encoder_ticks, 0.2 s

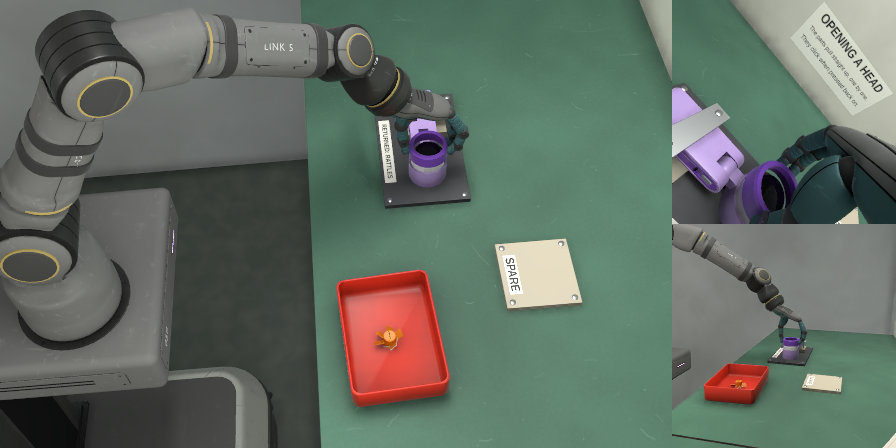R joints -4 24 21 100 -49 31 57, 550 163 69, 2 -3 -100, 100 0 2, 45, tips 13 9 105, 19 67 105, 3 67 105. Torso joints 441. Camera 439 -635 979, -2 60 -80, 100 -6 -7
1998,2316,2290,3183,1493,2397,2701,45,13,9,105,19,67,105,3,67,105,441

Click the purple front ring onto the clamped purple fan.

1986,2324,2276,3190,1473,2385,2725,30,14,38,99,18,50,102,4,55,102,441
